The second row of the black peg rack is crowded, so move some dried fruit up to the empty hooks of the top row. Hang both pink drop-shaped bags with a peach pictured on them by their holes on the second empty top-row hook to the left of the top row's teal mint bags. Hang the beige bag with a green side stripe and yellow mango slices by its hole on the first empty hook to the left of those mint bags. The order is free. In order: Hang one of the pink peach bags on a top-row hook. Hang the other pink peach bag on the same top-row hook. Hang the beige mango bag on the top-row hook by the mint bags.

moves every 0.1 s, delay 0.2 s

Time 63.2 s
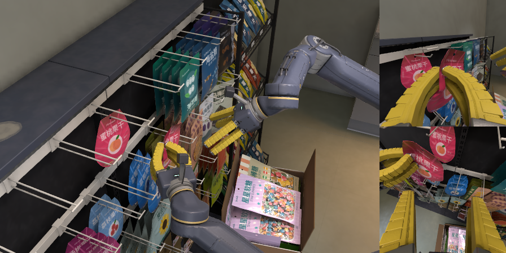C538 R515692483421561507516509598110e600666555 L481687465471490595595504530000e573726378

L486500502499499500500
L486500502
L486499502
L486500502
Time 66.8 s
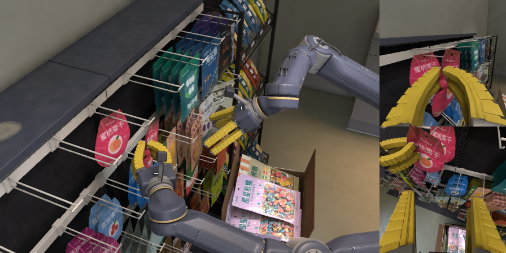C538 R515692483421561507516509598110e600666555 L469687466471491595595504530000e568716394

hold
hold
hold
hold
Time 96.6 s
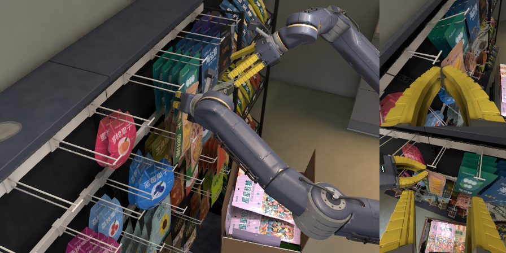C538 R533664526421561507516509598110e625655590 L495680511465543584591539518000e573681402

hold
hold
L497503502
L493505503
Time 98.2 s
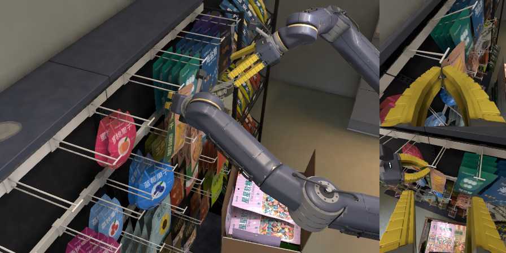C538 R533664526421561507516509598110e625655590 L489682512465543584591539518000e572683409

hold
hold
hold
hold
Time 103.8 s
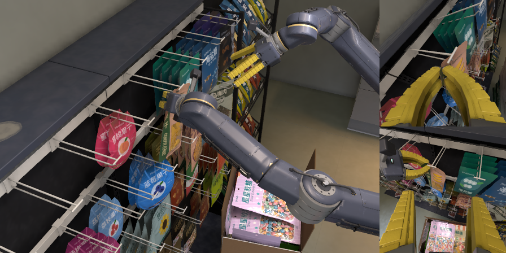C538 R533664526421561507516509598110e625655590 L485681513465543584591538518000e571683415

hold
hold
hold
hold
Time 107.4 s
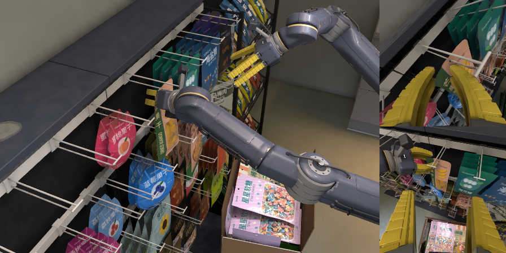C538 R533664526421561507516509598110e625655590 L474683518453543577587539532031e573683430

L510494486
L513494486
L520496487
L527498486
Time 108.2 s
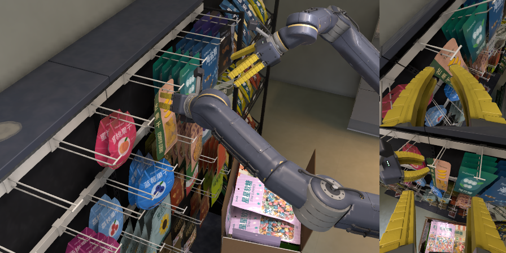C538 R533664526421561507516509598110e625655590 L487680509452542577586539533031e573678404

L518500492
L506501497
hold
hold
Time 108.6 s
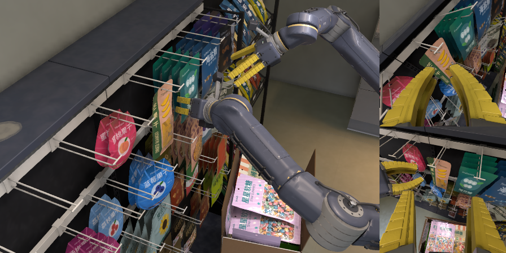C538 R533664526421561507516509598110e625655590 L498680503452542577586539533031e577675390

hold
hold
hold
hold
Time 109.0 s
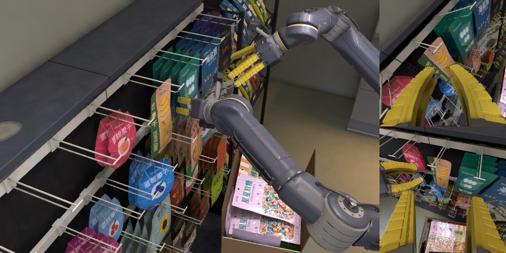C538 R533664526421561507516509598110e625655590 L498680503452542577586539532031e577675390

hold
hold
hold
hold
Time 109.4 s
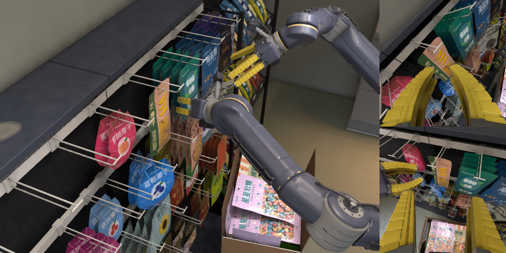C538 R533664526421561507516509598110e625655590 L498680503453543577587539532031e577675390

hold
hold
hold
hold
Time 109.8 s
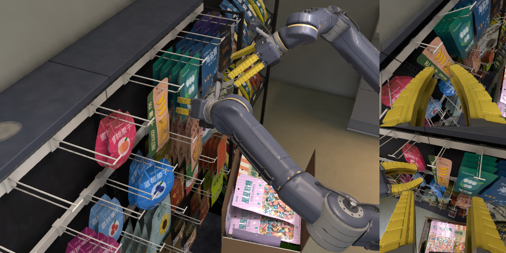C538 R533664526421561507516509598110e625655590 L498680503453543577587539532031e577675390

hold
hold
hold
hold
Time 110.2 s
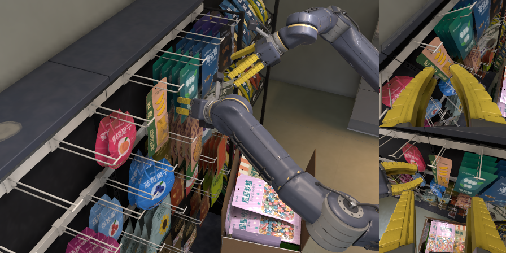C538 R533664526421561507516509598110e625655590 L498680503453543577587539532031e577675390

hold
hold
hold
hold
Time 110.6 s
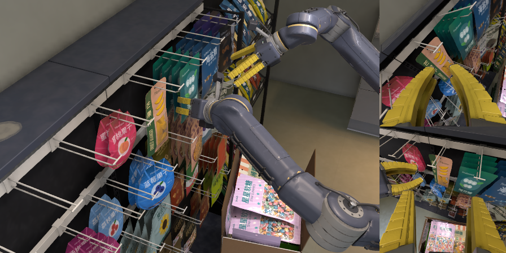C538 R533664526421561507516509598110e625655590 L498680503453543577587539532031e577675390

hold
hold
hold
hold
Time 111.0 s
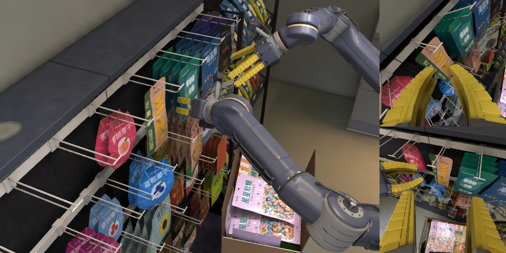C538 R533664526421561507516509598110e625655590 L498680503453543577587539532031e577675390

hold
L502522505505499499505e498509493
L505544509509498498500
L506558511512498497500
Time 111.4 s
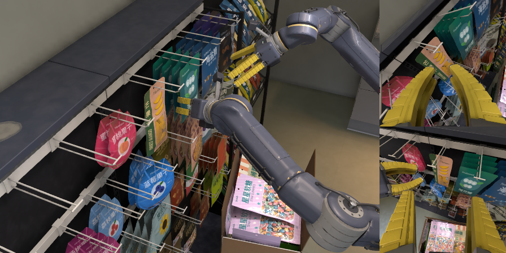C538 R533664526421561507516509598110e625655590 L498680503452542577586538532031e577675390

L506556512512498497500
L506552511511498498500
L506547510510499498500
L507547510511499497500
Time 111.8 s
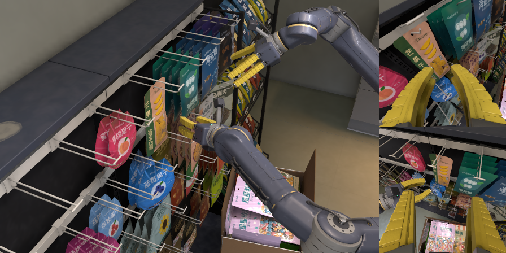C538 R533664526421561507516509598110e625655590 L501703508451531581587529541037e574685386

L506550510511498497500e490578497
L505551510511498498500e495588501
L505550510512498498500e501591505
L505552510512497498500e508593510
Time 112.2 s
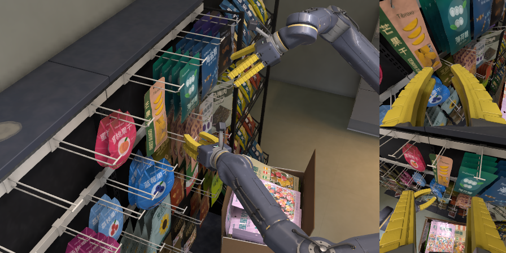C538 R532664526421561507516509598110e625655590 L503723512450521584586520546037e571707385

L505555510512497498500e515593514
L504555511512497498500
L501552511512497498500e526584525
L496545512510498499500e525569529
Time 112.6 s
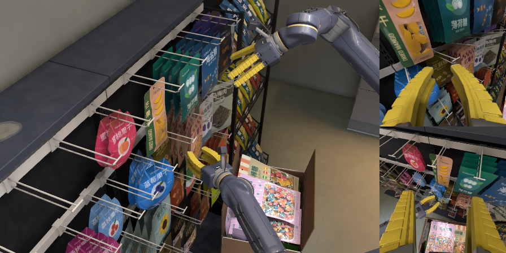C538 R533664526421561507516509598110e625655590 L506744517448510585586509551037e573742388

L486536513507498499500e516542530
L477526514e503514529
L471518515e492491527
L471513514
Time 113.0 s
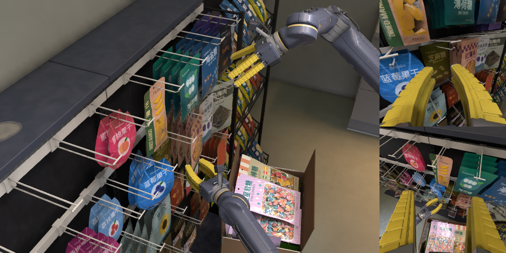C538 R533664526421561507516509598110e625655589 L502761522446501584584500554037e581768398

L476507511
L483504508
L488502506
L490500506
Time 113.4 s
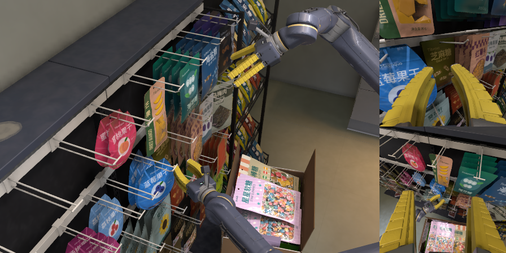C538 R533664526421561507516509598110e625655589 L492766527446500584584500554037e577762408

L491500506
L490499506
L491500506
L491500505
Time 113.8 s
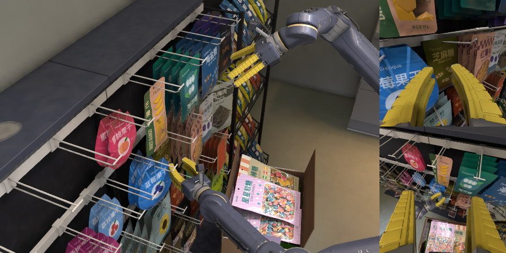C538 R533664526421561507516509598110e625655589 L488766529446500584584500554037e575756413

L491501504
L492500504
L492499504
L492500502
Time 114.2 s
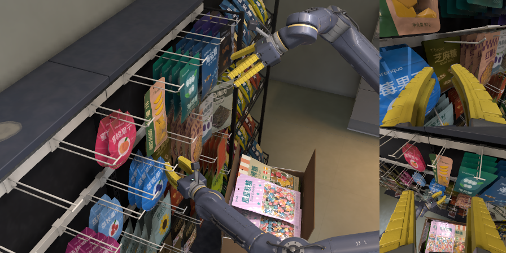C538 R533664526421561507516509598110e625655589 L484766532446500584584500554037e573751418

L492500503
L496500501
L506500496
L518500490
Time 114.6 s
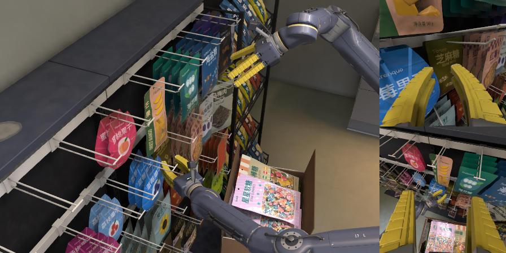C538 R533664526421561507516509598110e625655589 L481766533446500584584500554037e572748422

L527500486
L533498484
L535498483
L535498483
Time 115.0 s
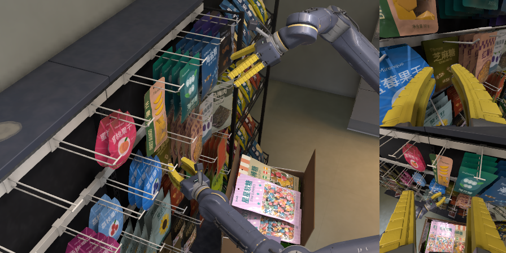C538 R533664526421561507516509598110e625655590 L489766529446501584584500554037e574755414

L534498484
L530498486
L518499492
hold
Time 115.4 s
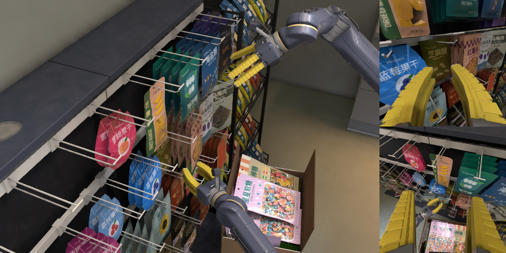C538 R533664526421561507516509598110e625655590 L503765521446501584584500554037e584774403

L500500501
hold
hold
L500500500
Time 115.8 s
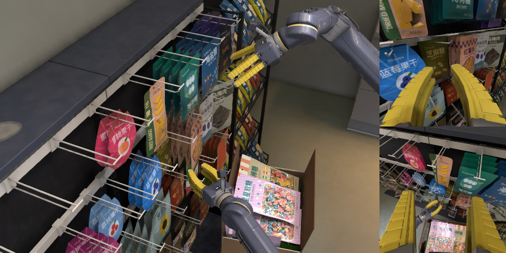C538 R533664526421561507516509598110e625655590 L506765520446501584584500554037e587778401

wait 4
L509498496501500500540
L518495492501500500540
L523494489500500500540
L522493490500500500540
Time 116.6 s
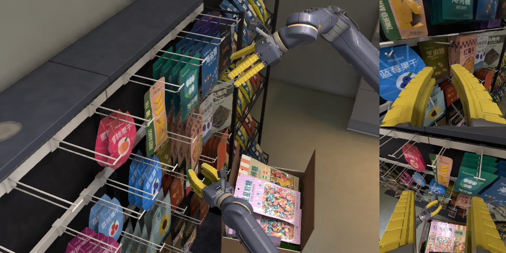C538 R532664526421561507516509598110e625655590 L507765520446500584584500554037e588779400

L521494491500500500540
L520495491500500500540
L513496494500500500540
L505499498500500500533
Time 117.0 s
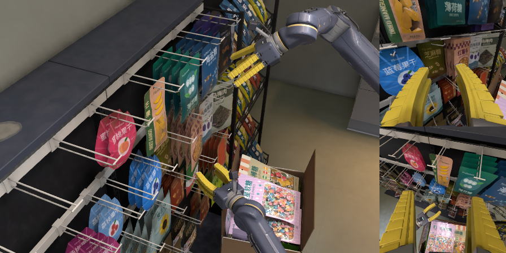C538 R533664526421561507516509598110e625655590 L516762515446500584584500554064e594786396

hold
hold
hold
hold
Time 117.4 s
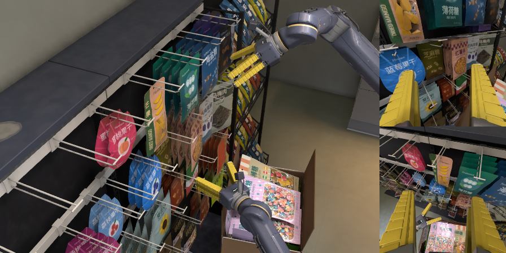C538 R533664526421561507516509598110e625655590 L520761514446500584584500554110e596788395

hold
hold
hold
hold
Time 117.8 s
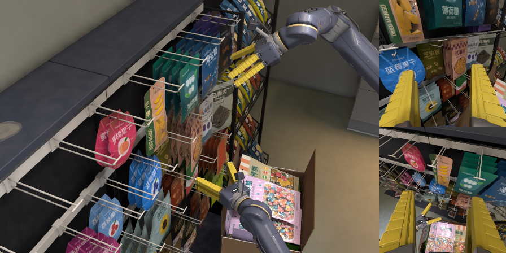C538 R533664526421561507516509598110e625655590 L520761514446500584584500554110e596788395

hold
hold
hold
hold
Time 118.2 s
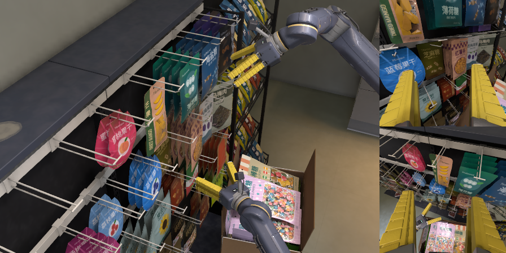C538 R533664526421561507516509598110e625655590 L520761514446500584584500554110e596788395

done
